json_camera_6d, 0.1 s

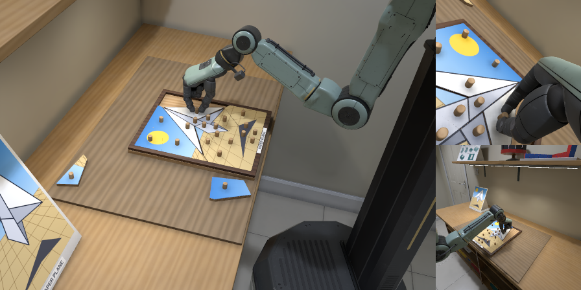R -63 -115 1443, -8 76 64, -99 -10 -1, 0, tips 20 43 149, 22 70 151, 8 53 80, -13 50 71. Base. Camera 895, 8 -76 -64
{"arm": {"position": [-0.063, -0.115, 1.443], "rotation": [-0.055, 0.641, -0.766, -0.995, -0.100, -0.012], "gripper": 0.000, "thumb": [0.020, 0.043, 0.149], "index": [0.022, 0.070, 0.151], "middle": [0.008, 0.053, 0.080], "ring": [-0.013, 0.050, 0.071]}, "base": [0.000, 0.000, 0.000]}

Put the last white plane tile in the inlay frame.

{"arm": {"position": [-0.063, -0.113, 1.444], "rotation": [-0.055, 0.640, -0.766, -0.995, -0.100, -0.012], "gripper": 0.000, "thumb": [0.021, 0.049, 0.147], "index": [0.022, 0.064, 0.148], "middle": [0.008, 0.053, 0.080], "ring": [-0.013, 0.050, 0.071]}, "base": [0.000, 0.000, 0.000]}
